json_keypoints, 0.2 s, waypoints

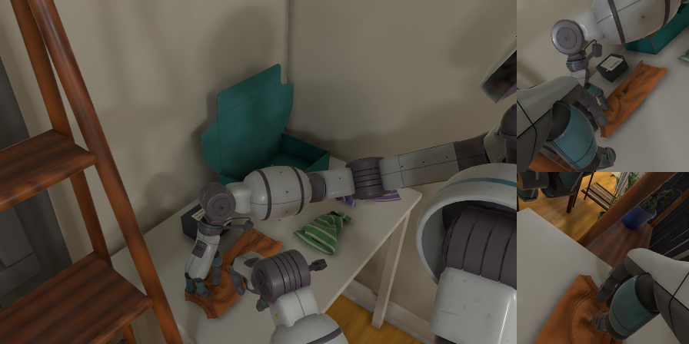R 644 283 47, 2 -17 -98, -9 98 -17, 18, tips 21 39 153, 30 77 155, 6 77 154. L 467 298 166, 9 -2 -100, -97 24 -9, 39, tips 21 -28 153, 30 -88 155, 6 -88 154. Base. Camera 7 775 999, 55 -60 -58, -74 -67 -1
{"right": {"points": [642.4, 303.9, 165.1, 646.0, 264.4, 50.2, 642.6, 301.8, 43.6], "thumb": [21.3, 38.8, 153.1], "index": [29.8, 77.3, 154.5], "middle": [5.8, 77.4, 154.2]}, "left": {"points": [456.6, 300.8, 285.1, 438.1, 305.0, 162.9, 495.5, 290.7, 168.2], "thumb": [21.1, -28.3, 153.1], "index": [29.9, -88.1, 154.8], "middle": [5.7, -88.1, 154.5]}, "base": [0.0, 0.0, 0.000]}

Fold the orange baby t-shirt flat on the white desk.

{"right": {"points": [642.0, 305.9, 164.1, 645.8, 264.0, 49.7, 642.0, 306.3, 42.2], "thumb": [21.3, 36.8, 153.1], "index": [29.8, 78.4, 154.5], "middle": [5.8, 80.2, 154.2]}, "left": {"points": [457.3, 300.9, 285.7, 438.6, 304.6, 163.6, 495.9, 290.6, 168.7], "thumb": [21.3, -28.2, 153.1], "middle": [5.7, -88.1, 154.4]}, "base": [0.8, -0.6, 0.000]}
